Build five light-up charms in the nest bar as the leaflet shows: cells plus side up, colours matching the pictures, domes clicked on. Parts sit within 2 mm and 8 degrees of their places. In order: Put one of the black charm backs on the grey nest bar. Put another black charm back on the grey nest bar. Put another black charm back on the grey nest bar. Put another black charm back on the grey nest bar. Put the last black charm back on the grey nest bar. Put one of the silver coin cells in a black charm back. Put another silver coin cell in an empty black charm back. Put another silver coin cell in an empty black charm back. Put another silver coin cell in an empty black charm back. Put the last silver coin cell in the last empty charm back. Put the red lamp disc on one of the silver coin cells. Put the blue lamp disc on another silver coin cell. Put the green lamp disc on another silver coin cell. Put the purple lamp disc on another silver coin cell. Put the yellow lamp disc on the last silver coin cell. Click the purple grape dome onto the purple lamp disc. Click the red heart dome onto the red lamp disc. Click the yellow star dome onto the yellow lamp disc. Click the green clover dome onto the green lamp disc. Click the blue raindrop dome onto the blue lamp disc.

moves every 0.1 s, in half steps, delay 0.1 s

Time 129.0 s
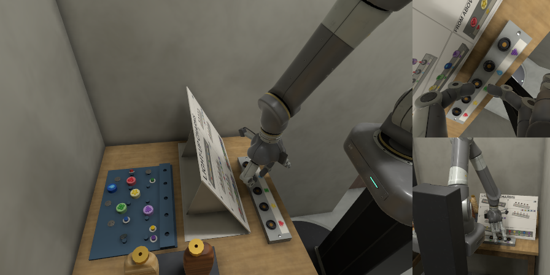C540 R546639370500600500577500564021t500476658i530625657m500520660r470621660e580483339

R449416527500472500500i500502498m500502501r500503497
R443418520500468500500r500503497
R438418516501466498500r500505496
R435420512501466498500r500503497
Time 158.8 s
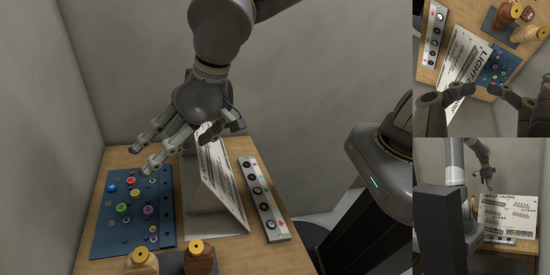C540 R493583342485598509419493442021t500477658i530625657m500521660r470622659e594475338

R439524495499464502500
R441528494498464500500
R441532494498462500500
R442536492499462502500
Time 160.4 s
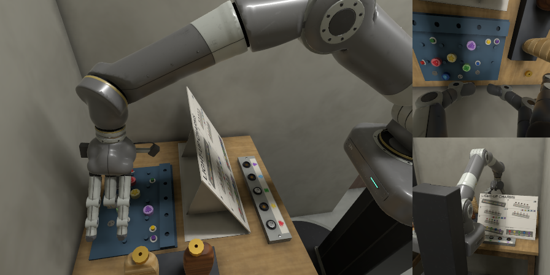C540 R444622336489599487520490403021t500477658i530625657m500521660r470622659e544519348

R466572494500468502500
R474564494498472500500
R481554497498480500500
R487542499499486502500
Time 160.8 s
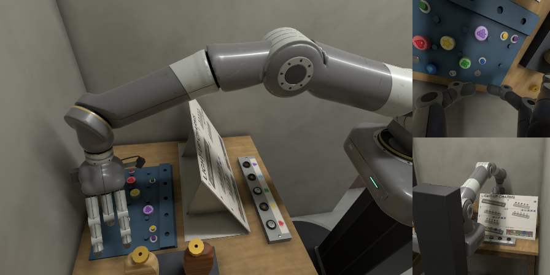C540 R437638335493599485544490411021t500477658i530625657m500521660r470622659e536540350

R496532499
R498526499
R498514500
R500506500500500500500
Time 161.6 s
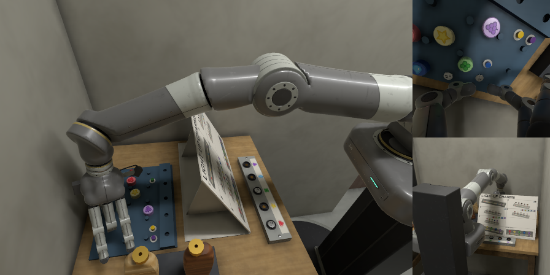C540 R435647334493598484550489414021t500477658i530625657m500521660r470622659e534549351

R500520500
R500524500500498500500
R500524500
R500520500
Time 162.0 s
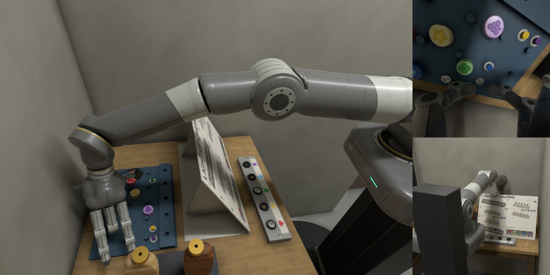C540 R435651334494598484551489415021t500477658i530625657m500521660r470622659e533553351

R500514500
R500510500
R500508500
hold
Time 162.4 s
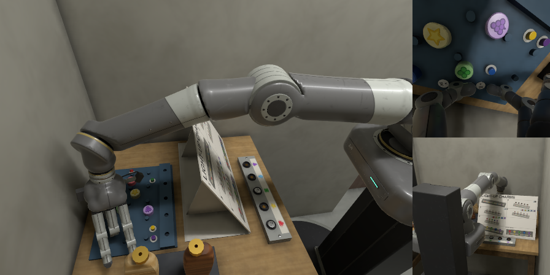C540 R435654335494598483551489415021t500477658i530626656m500521660r470622659e533555351

hold
Rt500504500m500495500r500502498
hold
Rt500504500m500495500
Rt500504500m500495499r500503497
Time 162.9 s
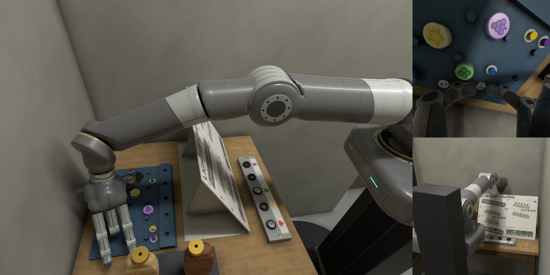C540 R435654335494598483551489415015t500480658i530627655m500518660r470622660e533556351

Rm500495499
Rt500500499i500497502m500497498r500503497
Rt500501498i500494505m500494496r500499500
Rt500502498i500493506r500495504
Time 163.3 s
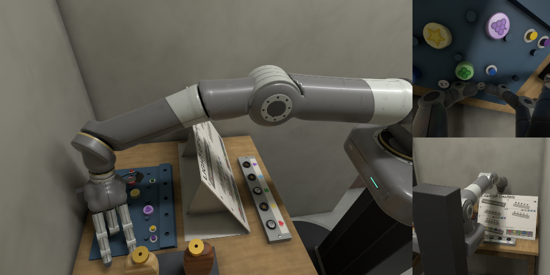C540 R435654335494598483551489415012t500481658i530626655m500516660r470620661e533556352

R500500498t500504498i500493506m500494497r500493505
R500492500i500493506m500494498r500495504
R498482500i500493506r500497502
R498470499i500492506r500499500
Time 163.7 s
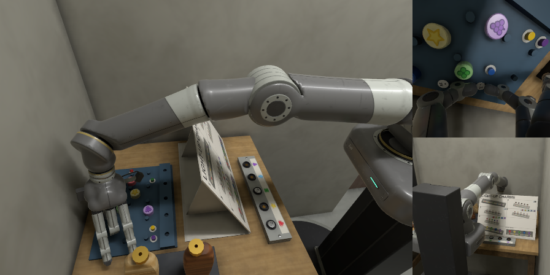C540 R435654335494598483551488415012t500480658i530622659m500515660r470609669e533555352

R500468498i500492506
R500474500i500492506r500496502
R500486500i500492505r500493504
R500494500i500492505r500492504
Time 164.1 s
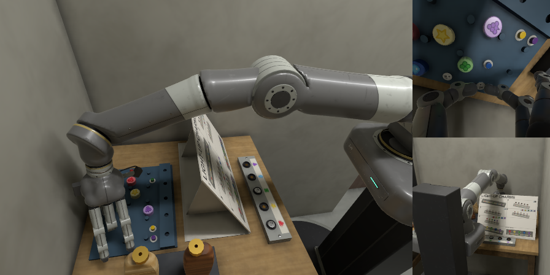C540 R435647334493598484551489415012t500480658i530611667m500515660r470606671e534550351

Ri500492505r500494503
Ri500492505r500495502
Ri500491504r500495502
R502492501
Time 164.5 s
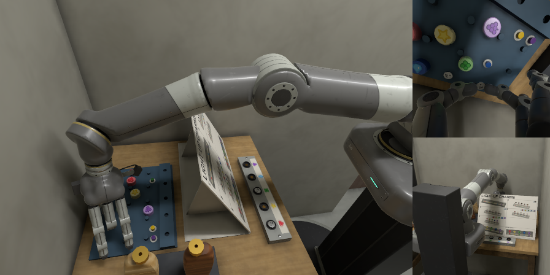C540 R435647334493598484551489415012t500480658i530603673m500515660r470599674e534550351

R509478502i500495502r500497501
R517460504e513442495
R529444507
R537426509
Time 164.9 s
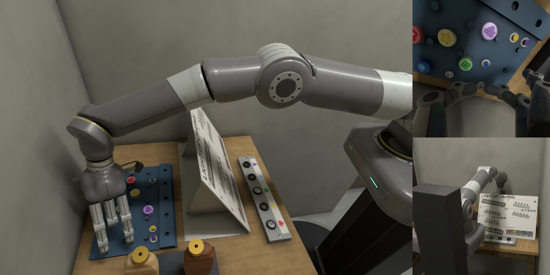C540 R438640335493598484551490415012t500480658i530595676m500515660r470594676e537537351

R544414512
R549406513
R552404512
R555404513
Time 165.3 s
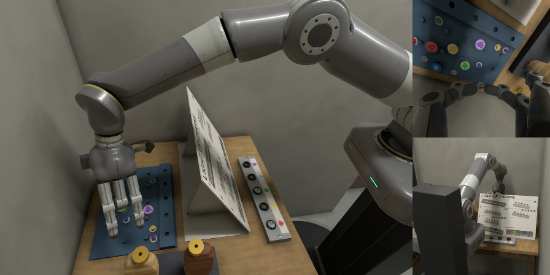C540 R446624337492598484551490415012t500480658i530595676m500515660r470594676e543520352

R555406513
R555408515
R560410516
R564412517
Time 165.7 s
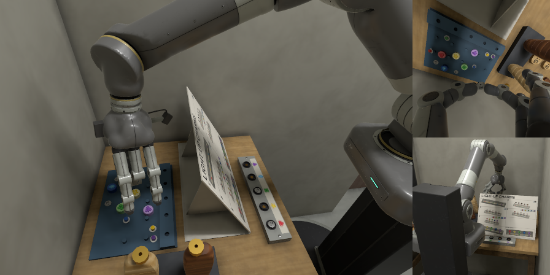C540 R458603340492598484551490415012t500480658i530595676m500515660r470594676e556500354

R568418518
R577426520
R586438522e581442500
R593458524
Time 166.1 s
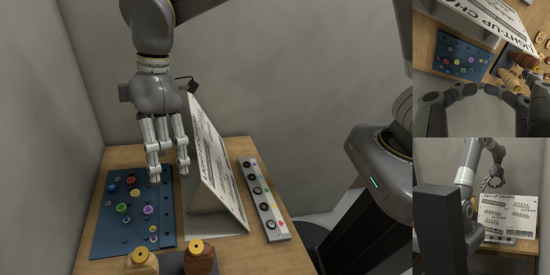C540 R474585344492598484551490415012t500480658i530595676m500515660r470594676e573485356

R601482524
R603508524
R600530522501498498500
R593548518503494497500
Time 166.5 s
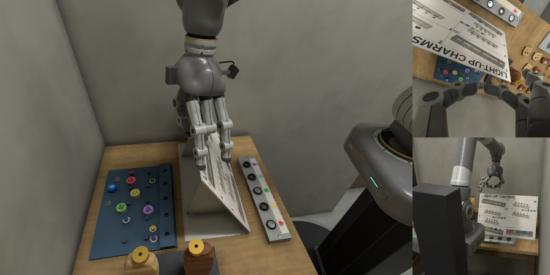C540 R499581349492598484551490415012t500480658i530595676m500515660r470594676e597473357

R588560515503486495500
R583568510505482495500
R578572507505480495500
R574578506507476494500
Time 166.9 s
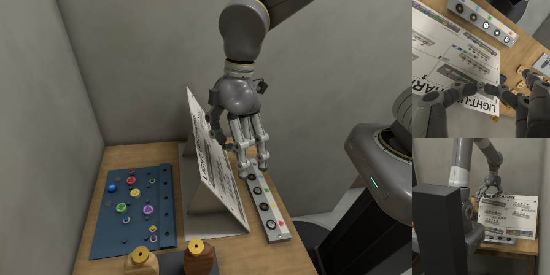C540 R516593352495599485559491419012t500480658i530595676m500515660r470594676e602471357

R571582505507476496500
R568584501505476497500
R565584498505476497500
R561588495507478496500
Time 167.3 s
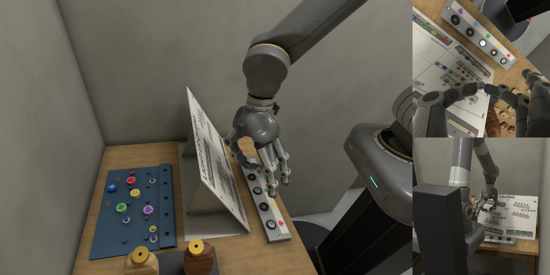C540 R533611353501599489572492431012t500480658i530595676m500515660r470594676e601471357

R556590492508478498500
R551586489506480499500
R542576487504482499500
R530566488504486501500
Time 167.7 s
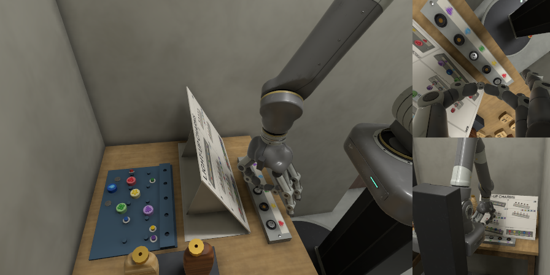C540 R545631351504600495583494444012t500480658i530595676m500515660r470594676e590475357

R516554490504492501500
R509540494502496500500
R501532498
R500526500
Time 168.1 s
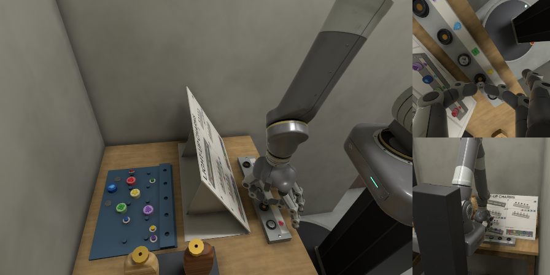C540 R550644349505600498587495451012t500480658i530595676m500515660r470594676e578481355

R500520500
R500512500t500502499m500497499
Rt500499500m500499500
Rt500498500m500502500
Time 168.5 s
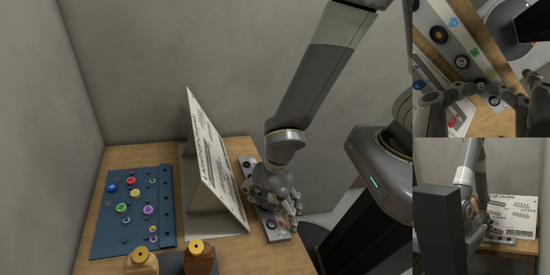C540 R550649349505600498587495451012t500480658i530595676m500515661r470594676e574485354

Rt500497500m500503500
Rt500496500i500507497m500506500r500507497
Rt500498500i500516491r500518490
Ri500517490r500520489
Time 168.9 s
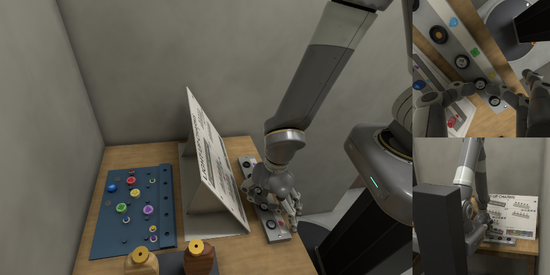C540 R550649349505600498587495451019t500477658i530599674m500519661r470598674e574485354

Ri500516490r500519487
Ri500512492m500500499r500513491
Ri500510492r500509493
Ri500507494
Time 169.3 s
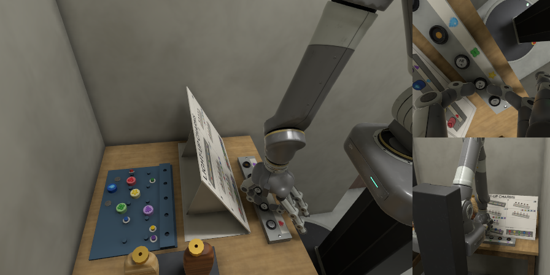C540 R550649349505600498587495451021t500477658i530617663m500521660r470619661e574485354

Ri500505496r500502498
hold
R500492500i500501499
R500478502r500503497
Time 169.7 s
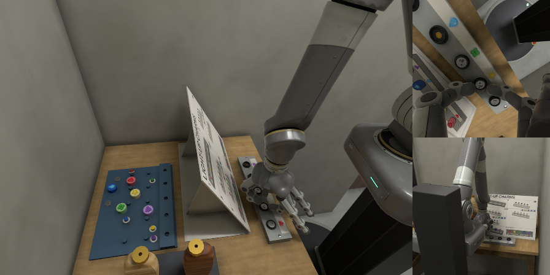C540 R550649349505600498587495451021t500477658i530625657m500521660r470623659e574485354

R500460502500504500500
R499444504500512502500
R498428509500518502500
R497414511502524501500
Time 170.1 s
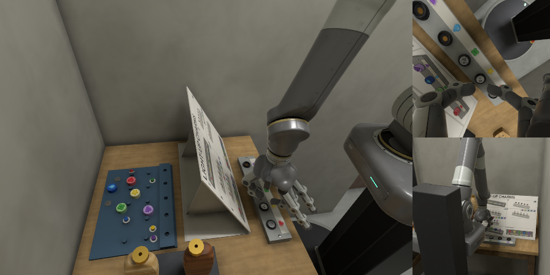C540 R550640349503600498585496447021t500477658i530624657m500521660r470622659e583479355

R496406509503526503500
R498404507503526503500
R500414508502522501500
R498428509502518500500
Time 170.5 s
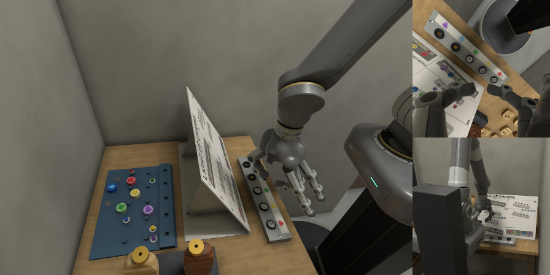C540 R549617351500600499572499430021t500477658i530625657m500521660r470622659e611469355

R498446507502512500500
R497462505502506500500
R499478502
R500492502
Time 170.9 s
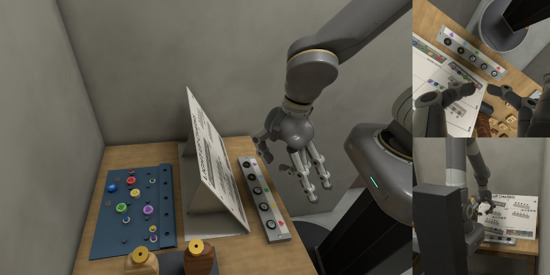C540 R549607353499600500566500425021t500477658i530625657m500521660r470622659e619467355

hold
hold
B501500500
B509500500
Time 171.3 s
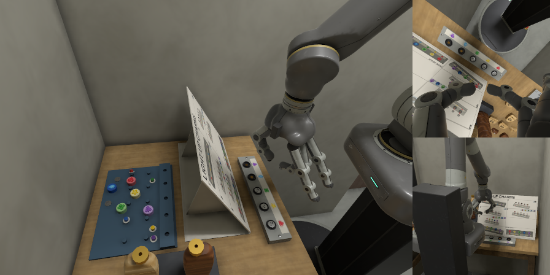C540 R549606353500600500566500425021t500477658i530625657m500521660r470622659e620467355

B520500500
B526500499
B522500499
hold
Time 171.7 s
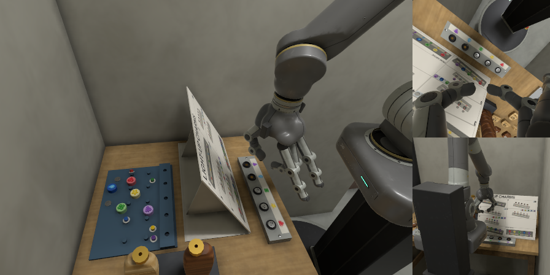C540 R541606353500600500566500425021t500477658i530625657m500521660r470622659e612467356

hold
hold
hold
hold
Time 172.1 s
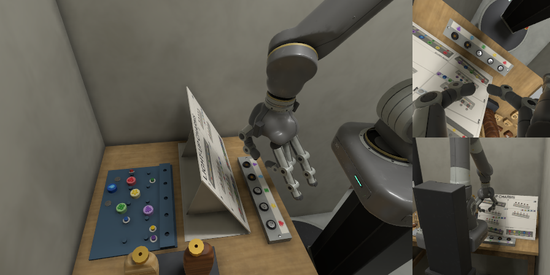C540 R539606354500600500566500425021t500477658i530625657m500521660r470622659e610467356

hold
hold
Rt500496505m500504505
Rt500480516m500522516
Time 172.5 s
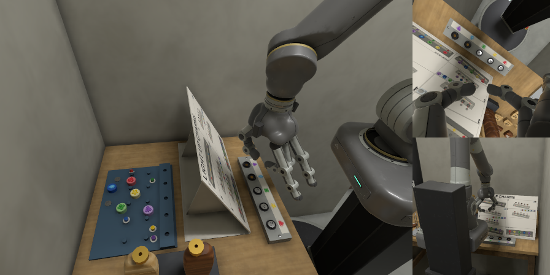C540 R539606353500600500566500425021t500477658i530625657m500521660r470622659e610467356

Rt500454521m500547520
Rt500440513m500554513
Rt500454503m500544502
Rt500474497m500525497
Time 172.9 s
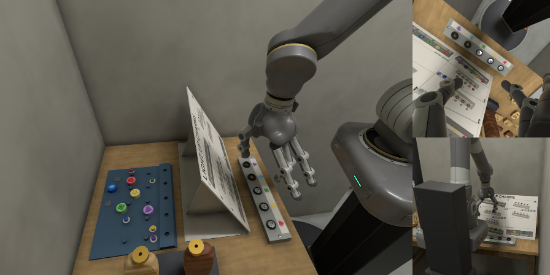C540 R539606353500600500566500425106t500436680i530625657m500565681r470622659e610467356

Rt500488496m500511497
hold
Rt500498498m500500499r500503497
R492496500t500508499m500491500
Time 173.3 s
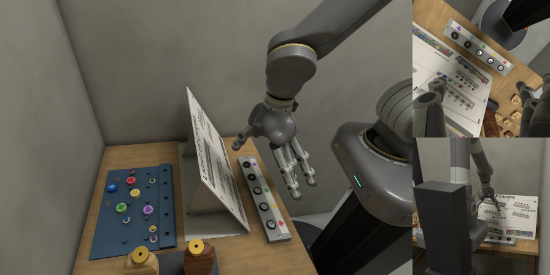C540 R539606353500600500566500425152t500410677i530625657m500590678r470622659e610467356

R480488501500502500500t500511500m500488500
R467474500500506502500t500511500m500489500r500503497
R459460500500508502500t500509500m500489500
R447446501500512502500t500507500m500489500
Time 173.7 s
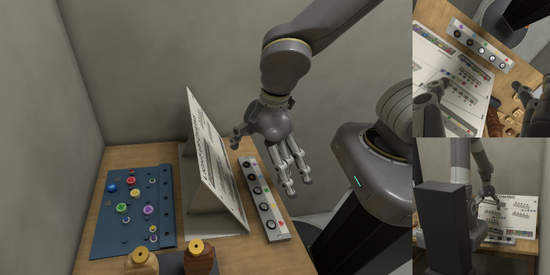C540 R535603354499600500565501424135t500420676i530625657m500578678r470621660e609467356

R435438502500514502500t500506500m500489500
R426436502499516502500t500506499m500489499
R422438501499516504500t500507499m500489499
R415446499501516504500t500508499m500488500
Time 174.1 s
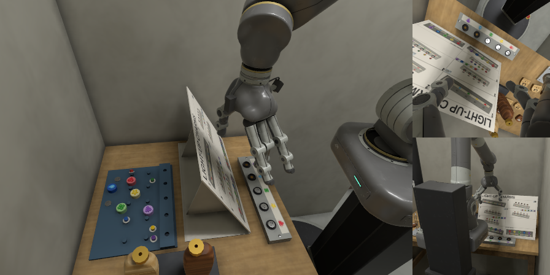C540 R521589354497600500556502417113t500428676i530625657m500564678r470621660e607468356

R410456496501516504500t500508500m500487501
R403468493501516504500t500509500m500487500
R399480492501514504500t500509500m500488500
R399498492501510504500t500509500m500488500
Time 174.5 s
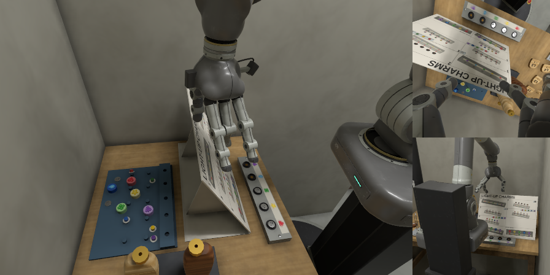C540 R501579353495600501545503411089t500437676i530625657m500549678r470621660e595470355

R399514490t500509500m500488500
R405530491500502502500t500509500m500488500
R409544490t500511500m500488500
R415558490t500512500m500488500
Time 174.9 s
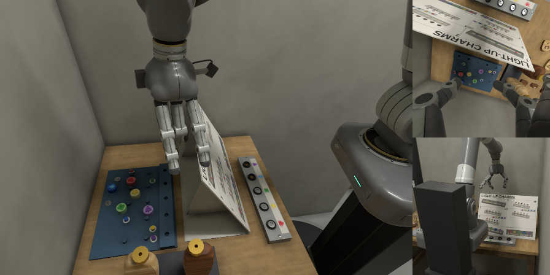C540 R479581352495600502540504409064t500447676i530625657m500534678r470621660e575478354

R421566491t500512500m500488500
R428572491t500512500m500495500
R435578494t500512500m500494500
R437582497t500512500
